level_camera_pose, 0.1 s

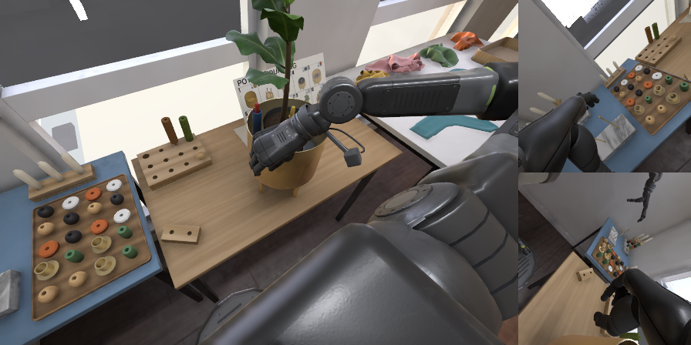R 21 409 318, -20 95 23, -88 -7 -47, 10, tips 15 29 124, 15 65 126, 6 44 74, -10 40 66, -21 39 59. L -543 340 -13, 0 100 0, 36 0 -93, 96, tips 14 31 112, 21 -124 112, 4 -125 113, -13 -125 110, -29 -121 89. Base. Head -36 52. Camera 679, 1 80 60, 100 -1 0
R505602329480595523412493453010t500500500i500500500m500500500r500500500l500500500 L364585247500600500536500407096t500500500i500500500m500500500r500500500l500500500 B500500500 E500500

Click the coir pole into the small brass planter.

R495609334481592534409496459011t499499500i499500500r500500499l499500499 Li500500499
